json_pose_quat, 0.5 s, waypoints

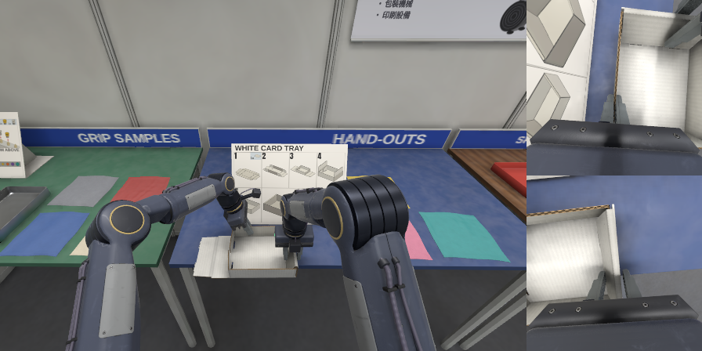R 530 -92 831, 0 -2 -100, -1 -100 2, 30. L 630 48 835, 0 -37 -93, -100 -1 1, 2. Base. Camera 61 1 1511, 80 0 -61, 0 -100 0
{"right": {"position": [0.530, -0.092, 0.831], "rotation": [0.012, 1.000, -0.003, 0.001], "gripper": 0.030}, "left": {"position": [0.630, 0.048, 0.835], "rotation": [0.135, 0.697, -0.692, 0.131], "gripper": 0.002}, "base": [0.000, 0.000, 0.000]}

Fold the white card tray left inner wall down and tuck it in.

{"right": {"position": [0.530, -0.092, 0.823], "rotation": [0.012, 1.000, 0.000, 0.000]}, "left": {"rotation": [0.139, 0.694, -0.694, 0.132], "gripper": 0.000}}
